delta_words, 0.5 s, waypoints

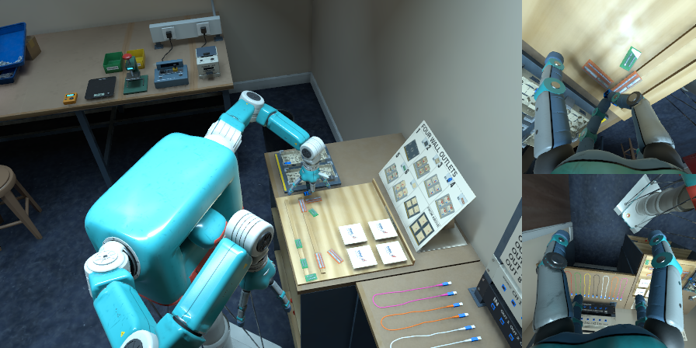R -64 856 517, 0 100 0, 47 0 88, 126, tips 0 -73 123, 72 0 123, 0 72 123, -72 0 123. L 109 1267 1223, -4 100 -1, 21 0 -98, 0, tips 0 7 122, 79 0 120, 0 -6 123, -80 0 120. Base. Camera 2170, -5 69 72, 100 7 0

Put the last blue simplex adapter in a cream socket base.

R right 0 tipaway 0 L left 46 down 6 away 91 ccw 3 tipright 6t500490494i499500500m500514490r502500501 B501500500
